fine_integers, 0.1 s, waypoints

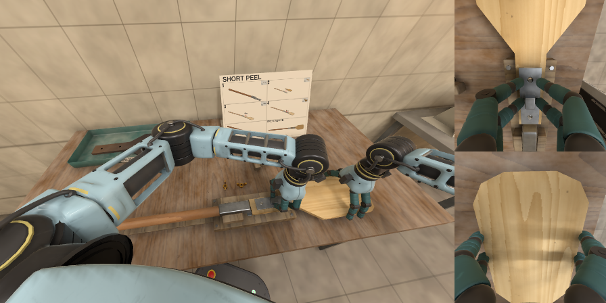R 470 -280 861, 0 0 -100, -91 -43 0, 112, tips 19 -74 125, 19 77 124, -19 78 123, -19 -75 125. L 374 -80 890, -1 1 -100, -90 -43 0, 17, tips 19 16 131, 19 -17 131, -19 -17 131, -19 17 131. Base. Head 17 49. Camera 128 22 1357, 63 20 -75, 30 -96 0
46998,-27966,86076,26513,-16838,9,11170,1868,-7450,12471,1857,7741,12358,-1857,7756,12340,-1857,-7456,12489,37370,-8027,88987,-26525,16794,141,1722,1853,1638,13128,1857,-1705,13107,-1857,-1690,13110,-1857,1656,13105,0,0,0,3011,8516

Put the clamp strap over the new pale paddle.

46990,-27975,85864,26437,-16965,19,11170,1864,-4945,13269,1857,3453,13353,-1857,3469,13334,-1857,-3957,13296,37357,-8046,88379,-26523,16792,159,258,1853,-901,11832,1857,1843,10956,-1857,1859,10959,-1857,-1880,10957,11,-5,-3,2962,8521
